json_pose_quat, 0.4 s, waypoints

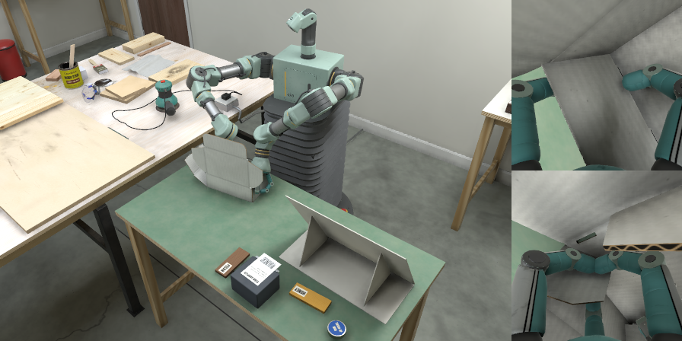R 577 -136 14, 31 -6 -95, -47 86 -21, 0, tips 0 -8 128, 5 1 127, -11 -1 138. L 569 50 22, 58 13 -81, 0 -99 -16, 43, tips 0 39 129, 20 -17 132, -21 -13 130. Base. Camera 1721 837 1236, -65 -44 -62, -53 85 -4
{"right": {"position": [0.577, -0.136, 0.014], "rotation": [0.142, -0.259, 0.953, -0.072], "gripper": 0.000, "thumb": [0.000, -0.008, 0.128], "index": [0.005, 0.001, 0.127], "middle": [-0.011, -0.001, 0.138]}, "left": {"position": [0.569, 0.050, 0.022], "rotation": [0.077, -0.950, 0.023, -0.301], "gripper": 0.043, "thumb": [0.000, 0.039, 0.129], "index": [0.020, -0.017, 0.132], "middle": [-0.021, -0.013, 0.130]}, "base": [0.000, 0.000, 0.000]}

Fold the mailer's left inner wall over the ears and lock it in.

{"right": {"position": [0.576, -0.139, 0.005], "rotation": [0.133, -0.256, 0.955, -0.074], "gripper": 0.013, "thumb": [0.000, 0.005, 0.119], "index": [-0.011, -0.007, 0.112], "middle": [0.023, -0.013, 0.101]}, "left": {"position": [0.565, 0.065, -0.005], "rotation": [0.155, -0.940, 0.030, -0.304], "gripper": 0.027, "thumb": [0.000, 0.024, 0.129], "index": [0.015, -0.008, 0.127], "middle": [-0.016, -0.009, 0.128]}}
